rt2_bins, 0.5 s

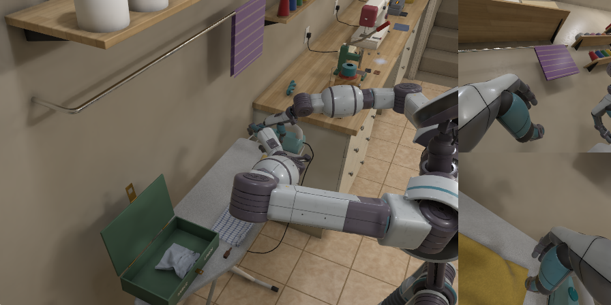R 741 -426 1012, 3 0 -100, 100 3 3, 50, tips 21 23 154, 30 93 155, 6 93 154. L 686 -138 1207, 66 -52 -54, -56 14 -81, 50, tips 21 -23 153, 30 -93 155, 6 -93 155. Base. Camera 92 1224 2210, 38 -71 -59, -88 -48 2

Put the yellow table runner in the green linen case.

0 128 128 128 128 128 128 147 128 128 128 128 128 128 128 128 128 148 105 65 174 197 175 148 128 128 128 128 128 128 128 128 128 128 128 128
